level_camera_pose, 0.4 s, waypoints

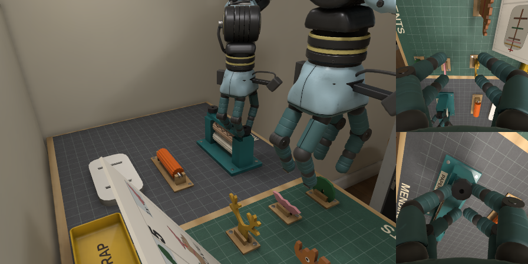R 82 301 604, 0 100 0, -58 0 -82, 21, tips 18 -19 131, 19 19 131, -19 9 128, -19 -8 128. L 146 217 320, 1 100 0, -89 0 -46, 40, tips 19 28 131, 19 -28 131, -19 -28 131, -19 28 131. Base. Camera 411, -1 46 89, 100 3 0
R520575401500600500442500418021t500500500i500500500m500500500r500500500 L537554330501600500411500454040t500500500i500500500m500500500r500500500 B500500500

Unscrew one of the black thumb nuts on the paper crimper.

R520575396500600500550500413006t500511497i500482494m500494498r500505498
